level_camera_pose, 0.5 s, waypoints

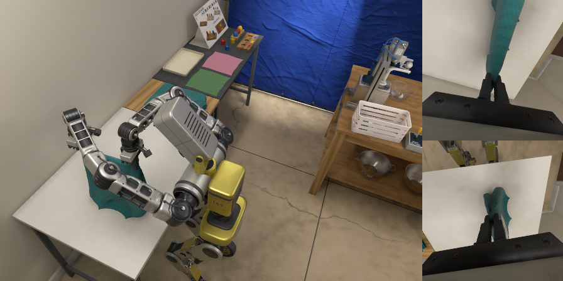R -281 1065 839, 0 100 0, -30 0 -95, 7. L -513 1066 913, 0 100 0, -31 0 -95, 8. Base. Camera 1385, 3 73 68, 100 -4 0
R430766460500600500470500405007 L372766478500600500469500405008 B500500500

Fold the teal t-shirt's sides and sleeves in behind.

R430766460500600500470500405006 L372766478500600500470500405007
